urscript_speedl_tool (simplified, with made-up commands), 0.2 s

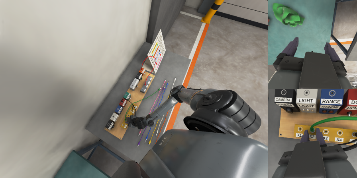R -63 901 34, -56 82 13, 23 0 97, 28. L -448 753 -495, 0 100 0, 71 0 71, 94. Base. Head -45 68. Camera 976, 0 93 37, 100 0 0

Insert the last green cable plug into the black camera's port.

right: speedl(in_tool([-0.005, 0.020, -0.178, 0.08, -0.05, -0.05]), a=5)
right: rq_move(180)
left: speedl(in_tool([0.000, 0.000, 0.000, 0.00, 0.00, 0.00]), a=5)
left: rq_move(0)
set_base([0.000, 0.000, 0.00])
set_head([0.00, 0.00])
